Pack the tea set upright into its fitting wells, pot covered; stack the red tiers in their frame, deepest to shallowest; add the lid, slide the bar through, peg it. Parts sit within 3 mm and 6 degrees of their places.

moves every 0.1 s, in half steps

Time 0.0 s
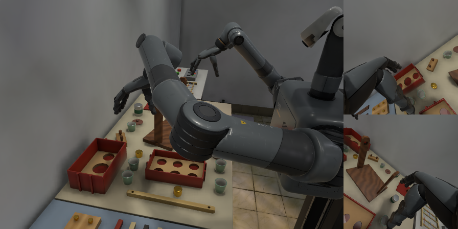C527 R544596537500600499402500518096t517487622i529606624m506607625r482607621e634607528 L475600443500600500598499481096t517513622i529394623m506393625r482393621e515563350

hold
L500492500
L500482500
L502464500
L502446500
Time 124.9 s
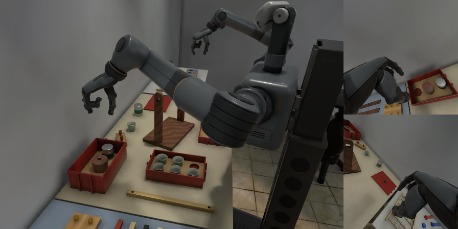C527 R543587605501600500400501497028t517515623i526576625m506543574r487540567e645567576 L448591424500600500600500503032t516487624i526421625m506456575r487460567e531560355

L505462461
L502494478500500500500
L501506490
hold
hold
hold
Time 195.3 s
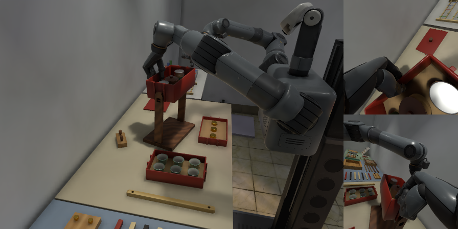C527 R526582523487587453419463455000t523544581i523547624m506544575r487540567e637565577 L491599514531593481579463452001t516465623i524448624m506448622r486457556e530546426

R502510500
R502508500
R502508500i500501500 L504494500
R502510500
R502512500
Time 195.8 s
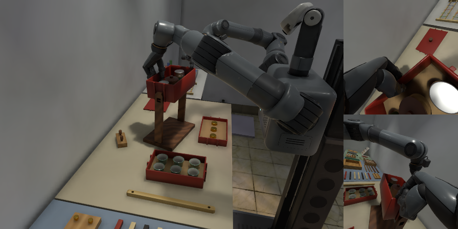C527 R526583523486587453419463455000t523544581i524547624m506544575r487540567e637565577 L491599514531593481579463452001t516465623i524447624m506448622r486457556e530546426

R504514498 L504492500
R502516498 L502490498
R502520498502498500500 L502490500
R502522498 L502490500
hold
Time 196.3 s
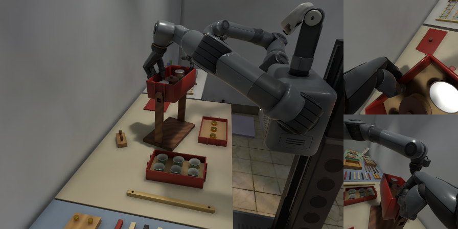C527 R526583523485587453419462455000t523544581i524548624m506544575r487540567e637565577 L491599514531593481579463452001t516464623i524447624m506447622r486457556e530546426

hold
L500490502
hold
hold
hold
Lt503477491i499517491m500513492
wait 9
Ri500500499
hold
hold
Ri500501500
hold
hold
hold
Ri500502500
hold
Ri500502500
Ri500502500
Ri500503500
hold
hold
hold
Ri500503500
hold
Ri500503501
Ri500504501
Ri500503500
Ri500502500
Ri500502500
Ri500502500
Ri500502500
Ri500502500
Ri500502500
Ri500502500
Ri500502500
Ri500502500
R502522498i500502500
Ri500502500 Lt504477491m500512493
R500524498i500502500
R500526498i500502500 L500488502
Ri500502500
R502528498i500502500
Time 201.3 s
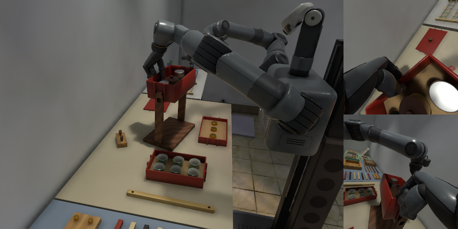C527 R526583523485587452419461455000t523544581i524549624m506544575r487540567e637565577 L491599514532593480579463452001t516464623i524446624m506446623r486457556e530546426

R502530498i500502500
Ri500502500
R500532498
hold
Ri500501500
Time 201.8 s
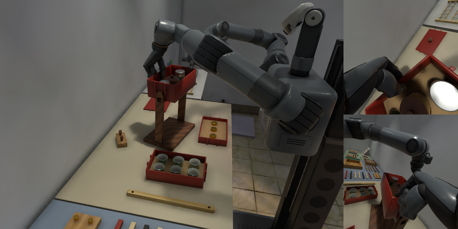C527 R526586523486587453419462454000t524544581i524552625m506544575r487540567e637565577 L492598514531593481579463451001t517464623i524446624m506447623r486457556e531546426

Ri500499499 L496494500
Ri500500499
Ri500499499
hold
Ri500499499
Ri500499499
R502498500i500499499
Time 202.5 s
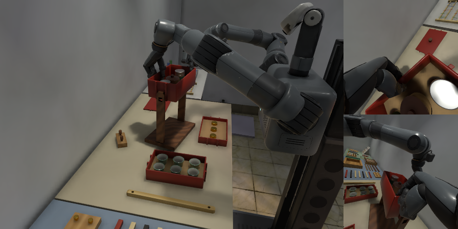C527 R526587523486587453419463454000t524544581i524550625m506544575r487540567e637565577 L491598514531593480579463452001t517464623i524446624m506447623r486457556e531546426

R502490498i500499499 L498496498498498496500
R500482498i500499499 L500496496
R500474498 L502494496498498496500
R502474500 L504494496t502478491i499518491
R504484504504500500500 L506494495498498496500e505490492
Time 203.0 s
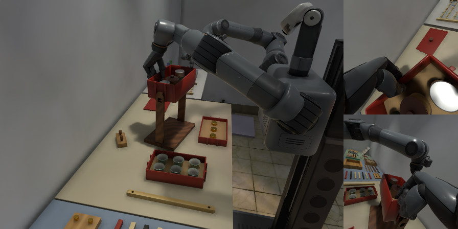C527 R526582523486587453419463454000t523544581i524548624m506544575r487540567e636564577 L491598513532593481580463453001t517464623i524446624m506446623r486457556e531546426

R506494503508500501500i500499500e500504500 L506494497498496496500e505490494
R506496499508500501500e498508500 L506494495498496496500e506498495
R504496502506500501500 Le504502496
R504500504508498499500
R504498502
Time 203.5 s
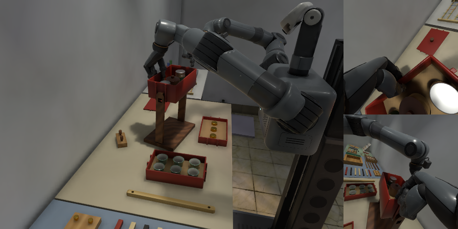C527 R526581524487590459420466451000t524544581i524548624m506544575r487540567e636565577 L492598513532593482581463454001t517464623i524447624m506446623r486457556e531544425

R502498500502500502500
hold
R504498498
hold
hold
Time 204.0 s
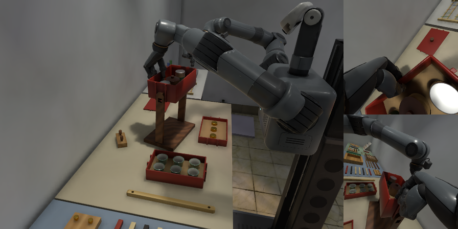C527 R526581524486591460420466451000t524544581i524548624m506544575r487540567e636565577 L492598513532593481581463454001t517464623i524447624m506446623r486457556e531544425

R498502498
R492504497 L502494498
R494506497
R498506498 L500494498
R504504502 L502492500
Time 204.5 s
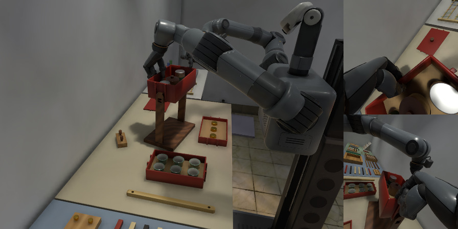C527 R525582524486591460420466451000t524544581i524548624m506544575r487540567e635564577 L492598513532593481581463454001t517464623i524447624m506446623r486457556e531544425

L502488500
R506500499 L504486500
R504500502 L502486500
R504500502i500498499 L502484500
R504500502 L502482498
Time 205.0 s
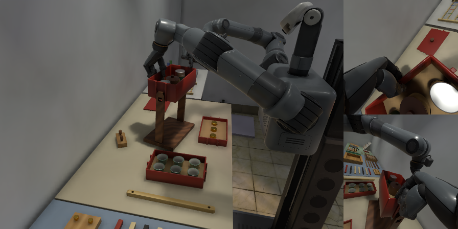C527 R525583525486591460420466451000t524544581i524547624m506544575r487540567e636564577 L492597514531593481581464454001t517464623i524446624m506446623r486457556e531544426

R506500501 L502482498t501478492
Ri500498499 L502484498
R504502500i500498500 L502486500
Ri500497499
hold
hold
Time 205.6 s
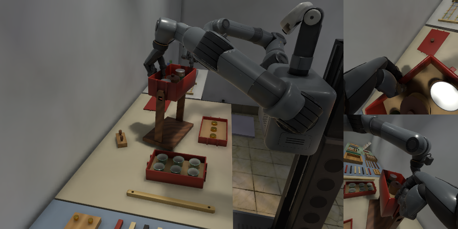C527 R526583525486591460420466451000t524544581i523547624m506544575r487540567e636565577 L492596514531593481582464455002t517464623i524446624m506446623r486457556e531544426

Ri500497499
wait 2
R502498496i500499499 L500492496
R501494494 L500494496
R501494494i500498499 L497496494497498492500
R499496494 L495500492
R499498494 L495502492497498494500
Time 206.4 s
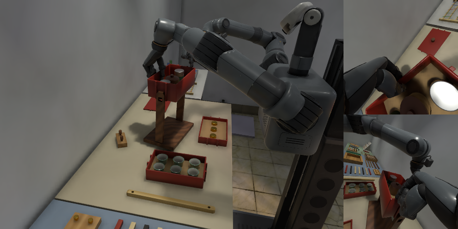C527 R525582525486591460420466451000t524544581i523546623m506544575r487540567e635564577 L491597513532593481582463455001t517464623i524446624m506446623r486457556e531544426

R499498494i500498500 L495500492497498494500
R499498494i500500501 L497496494
hold
Ri500501500
hold
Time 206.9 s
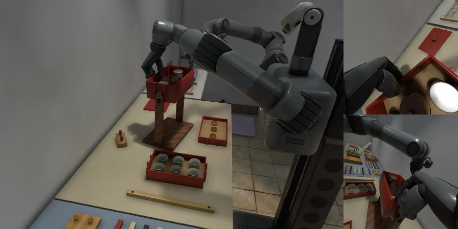C527 R525582524486591460420466451000t524544581i523546623m506544575r487540567e635564577 L490598512533593482582463456001t516464623i524446624m506446623r486457556e530545425

Ri500499500
hold
Ri500499500
Ri500501500
hold
R502502498
R502506496
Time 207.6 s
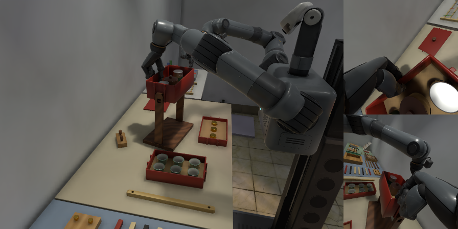C527 R525582524486591460420466451000t523544581i523547624m506544575r487540567e635564577 L490598512533593482582463456001t516464623i524446624m506446623r486457556e530545425

R502506496i500501500
R504506498 L504492498498500498500
R504508498 L504492498500500498500
R504508498 L504492498500500498500
R504510500 L504492500498500498500
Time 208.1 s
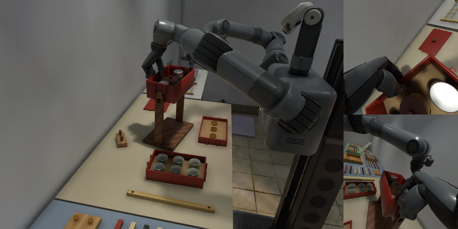C527 R525583523486591460420466451000t523544581i523547624m506544575r487540567e635564577 L490598512531594483582465456001t516464623i524446624m506446623r486457556e531544424

R506514499i500502501 L504492500498500498500
R504516500
R504516500i500501500 L502492500
R504518500i500499500 L502492500498502498500
R504520498 L504490500
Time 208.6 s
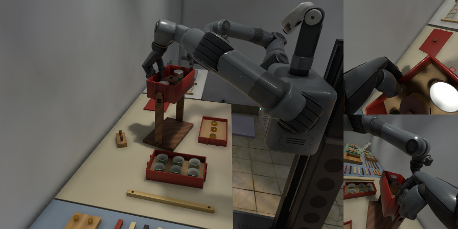C527 R526584524485590460420465452000t523544581i524549624m506544575r487540567e636565577 L490597512529594483583466455001t516464623i524446624m506446623r486457556e531544424

R504520498 L504490500500500498500
R504522498i500498499 L502490502500500500500
R504522500 L502490502498500500500
R504522500 L502488502
Ri500501500 L502490502500500498500
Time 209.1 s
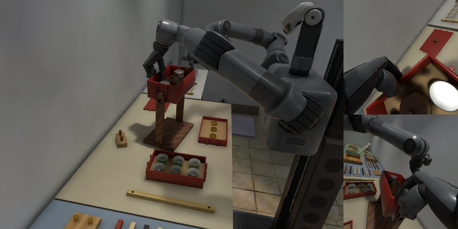C527 R526584524485590460420465452000t524544581i524550624m506544575r487540567e637565577 L491597512527595483583468455001t516464623i524446624m506446623r486457556e531543423

hold
R502522498i500495499 L500492502498500498500
hold
Ri499494498
hold
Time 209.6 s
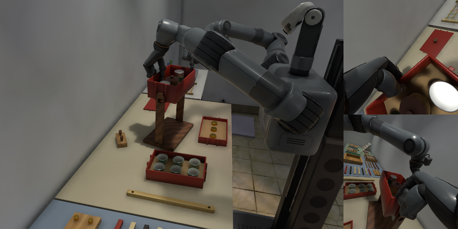C527 R526584523485590460420465452000t524544581i524548624m506544575r487540567e637565577 L491597512527595483584469455001t516464623i524446624m506446623r486457556e531543423

Ri500495498
Ri500495498
hold
hold
L496492502
L494494505
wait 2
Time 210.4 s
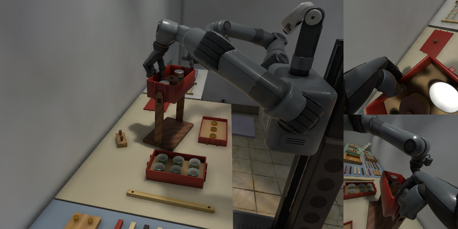C527 R526584524484590460420465452000t524544581i524549624m506544575r487540567e637565577 L490597512527595483584469455001t516464623i524446624m506446623r486457556e531543423

Ri499492497
hold
R502524498i499494497
hold
R502526500i500494497
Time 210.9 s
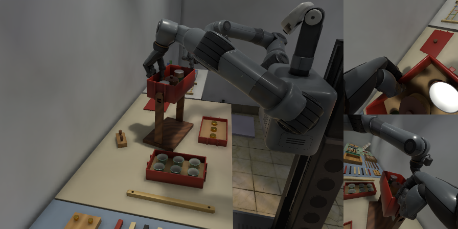C527 R526584523484590460420464452000t524544581i524548624m506544575r487540567e637565577 L490597512527595484584469455001t516464623i524447624m506446623r486457556e531543423

Ri499493497 L496492502
R504528500
Ri499493498
R504530500i499491496 L496492502
R502532500i499489495
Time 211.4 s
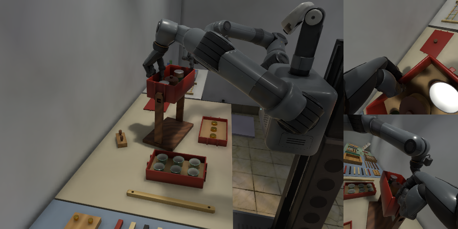C527 R526584524484590459420464452000t524544581i524548624m506544575r487540567e637565577 L490597513526595484584469455001t516464623i524447624m506447623r486457556e531543424

Ri499490495
Ri499488495
hold
Ri499488494
Ri499492496
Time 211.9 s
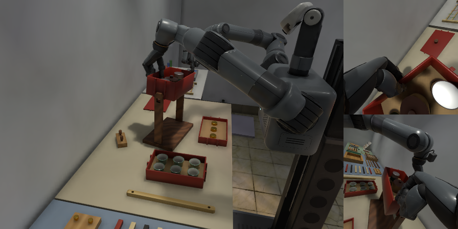C527 R526587524486590460420466451000t523544581i523542621m506544575r487540567e637565577 L490597513526595483584469455001t517464623i524447624m506447622r486457556e531543424

hold
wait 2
Ri500494497
hold
R500498498i500495497
R502490500 Lt500478491i499518491
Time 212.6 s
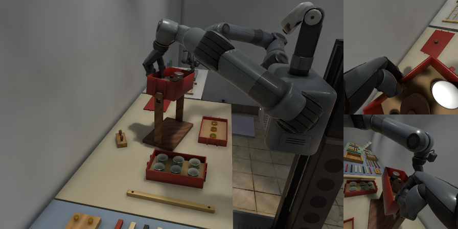C527 R526587523486591460420466451000t523543581i523541621m506544575r487540567e637565577 L490597513525595483584470455001t517464623i524447624m506447622r486457556e531543424

R502484500
R502480500 L500496498499500492500
R502480502 L500498498501500492500
R502480504 L500500500501500492500
R502482502i500501501 L500498500
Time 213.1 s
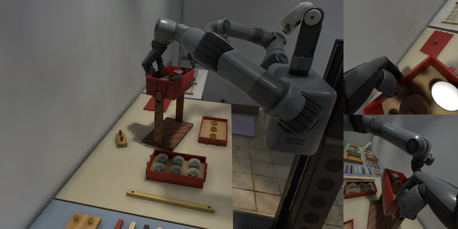C527 R526583524486591460420466451000t523544581i523539620m506544575r487540567e636564577 L489596513529595484583467455000t516465623i524448623m506448622r486457556e531544424

R502486500i500505503 L500498500501502494500
R502492500 L500496500501502494500
Ri500502501 L500496498499500494500
Ri500501501 L502496500500500496500
hold
